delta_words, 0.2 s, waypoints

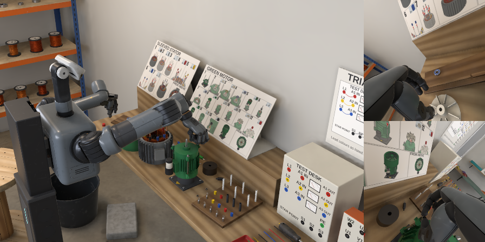R 78 1108 1801, -1 100 -1, 83 0 -56, 0, tips 17 34 107, 25 55 108, 6 44 70, -13 40 62. L -384 1174 2236, 0 100 -1, -22 -1 -98, 36, tips 17 -20 123, 26 -73 125, 6 -73 125, -13 -40 67. Base. Camera 1292, 0 48 88, 100 0 0

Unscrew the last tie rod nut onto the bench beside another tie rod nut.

R right 2 down 1 ccw 26t501507498i499493497m500500497r500500497 L right 0 tipaway 0 close 1t500500500i500501500m500500500r500500500
